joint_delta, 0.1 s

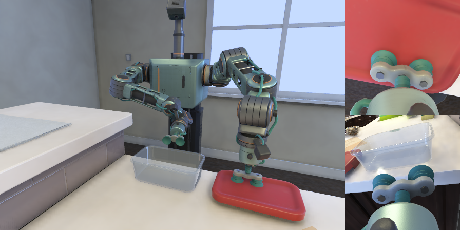R joints 84 -11 74 86 36 87 -39, 583 178 49, 98 16 -12, 16 -99 0, 40. L joints 108 14 -18 41 -30 -62 8, 708 431 22, 2 0 -100, 0 -100 0, 40. Torso joints 657. Camera 1228 422 331, -90 -35 -26, -36 93 1

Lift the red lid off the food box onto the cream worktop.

R500500500501500501500500 L507500499502499496500500
